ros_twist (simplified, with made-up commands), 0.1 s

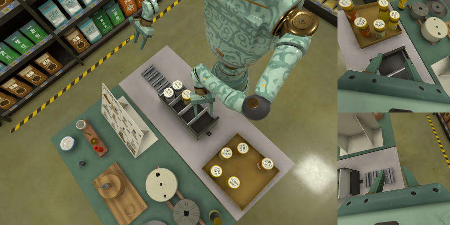R 410 -367 217, 64 1 -77, 1 -100 0, 50. L 422 180 194, 38 54 -75, 82 -58 0, 61. Base. Camera 656 395 1173, -11 -33 -94, -76 64 -13

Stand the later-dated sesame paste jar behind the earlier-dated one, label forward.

right_twist: {linear: {x: 0.000, y: 0.000, z: 0.000}, angular: {x: 0.00, y: 0.00, z: 0.00}}
right_gripper: {position: 0.050}
left_twist: {linear: {x: 0.028, y: 0.212, z: -0.048}, angular: {x: 0.04, y: -0.01, z: -0.09}}
left_gripper: {position: 0.061}
cmd_vel: {linear: {x: 0.000, y: 0.000}, angular: {z: 0.00}}
